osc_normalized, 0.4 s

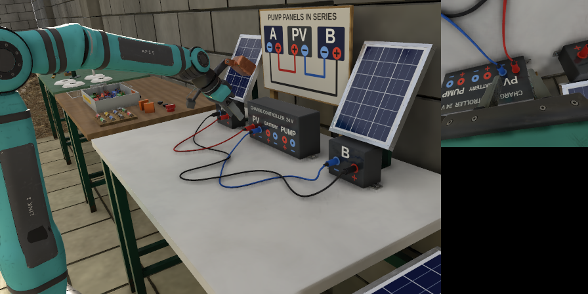R 716 212 105, 58 0 -82, 0 100 0, 50. Camera 116 -856 459, 42 84 -35, 87 -48 -10

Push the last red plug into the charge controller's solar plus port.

[-0.310, -0.002, 0.268, -0.008, 0.003, 0.000, -0.10]
